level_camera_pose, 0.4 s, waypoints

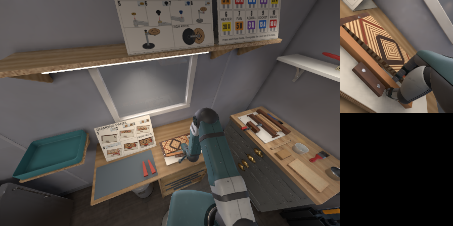R 117 902 447, 7 99 10, -26 -8 96, 6, tips 14 32 124, 16 61 126, 7 45 62. Base. Camera 943, 0 70 71, 100 0 0
R529726362507599510474492596006t500500500i500500500m500500500 B500500500

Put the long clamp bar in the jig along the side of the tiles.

R529726362508599511473492596014t501495500i500504499m500500501
